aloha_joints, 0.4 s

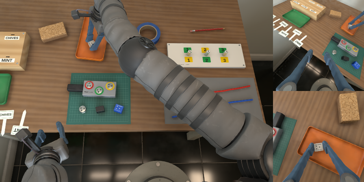R joints 93 6 123 45 59 90 44, 692 -438 29, 21 31 -93, 84 -55 0, 30. L joints 98 23 -109 111 -146 62 -124, 571 -51 120, 54 -37 -76, -56 -83 0, 44. Camera 294 -80 815, 14 -32 -94, -87 -50 4
[1.716, 0.398, -1.900, 1.940, -2.546, 1.082, -2.165, 0.35, 1.618, 0.112, 2.148, 0.794, 1.035, 1.563, 0.763, 0.24]

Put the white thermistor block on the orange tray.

[1.716, 0.398, -1.900, 1.941, -2.546, 1.082, -2.165, 0.35, 1.618, 0.112, 2.148, 0.794, 1.035, 1.563, 0.763, 0.37]
